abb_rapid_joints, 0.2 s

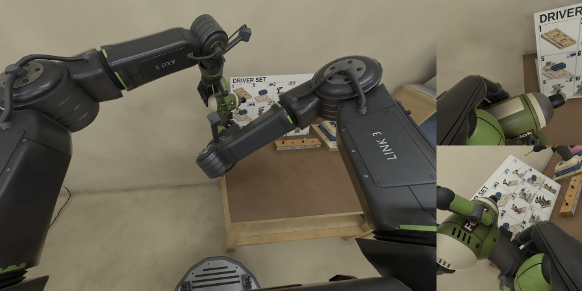R joints 108 10 -124 115 -145 102 36, 547 -55 200, 91 30 -28, 29 -95 -8, 13, tips 14 29 122, 20 63 124, 2 52 125, -13 54 121, -29 91 109. L joints 108 6 -89 70 -98 83 -86, 565 -69 269, -11 -36 -93, -90 -36 24, 45, tips 15 -14 124, 21 -75 125, 4 -74 125, -13 -72 122, -27 -89 109. Torso joints 369. Base. Camera 106 -8 539, 70 -6 -71, -9 -100 0
T_ROB_R: MoveAbsJ [108.4,9.8,-123.9,114.6,-145.1,102.3,35.8], vmax, fine, tool0;
T_ROB_R: g_MoveTo 13.5;
T_ROB_R: Set_thumb [14.0,28.9,122.4];
T_ROB_R: Set_index [20.3,63.2,124.2];
T_ROB_R: Set_middle [2.1,51.6,124.8];
T_ROB_R: Set_ring [-13.2,53.6,120.9];
T_ROB_R: Set_little [-29.4,91.4,108.6];
T_ROB_L: MoveAbsJ [107.6,5.9,-88.8,69.9,-97.6,83.0,-85.9], vmax, fine, tool0;
T_ROB_L: g_MoveTo 45.3;
T_ROB_L: Set_thumb [15.2,-14.4,123.9];
T_ROB_L: Set_index [20.7,-75.4,125.3];
T_ROB_L: Set_middle [3.7,-73.8,125.2];
T_ROB_L: Set_ring [-12.5,-71.9,121.9];
T_ROB_L: Set_little [-27.4,-88.8,109.3];
Set_torso [369.1];
Set_base [0.0,0.0,0.0];

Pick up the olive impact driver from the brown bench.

T_ROB_R: MoveAbsJ [108.4,9.7,-123.9,114.7,-144.9,102.4,35.6], vmax, fine, tool0;
T_ROB_R: g_MoveTo 0.0;
T_ROB_R: Set_thumb [15.5,45.9,117.4];
T_ROB_R: Set_index [20.3,52.2,120.7];
T_ROB_R: Set_middle [4.1,43.5,120.8];
T_ROB_R: Set_ring [-12.7,51.1,119.9];
T_ROB_R: Set_little [-29.5,92.0,108.6];
T_ROB_L: MoveAbsJ [107.7,5.9,-88.7,70.0,-97.6,83.1,-85.8], vmax, fine, tool0;
T_ROB_L: g_MoveTo 30.3;
T_ROB_L: Set_thumb [19.1,-59.8,108.5];
T_ROB_L: Set_index [20.0,-48.4,117.3];
T_ROB_L: Set_middle [4.8,-58.8,120.2];
T_ROB_L: Set_ring [-12.0,-64.3,119.9];
T_ROB_L: Set_little [-27.3,-87.0,110.0];
Set_base [0.0,-0.1,0.0];
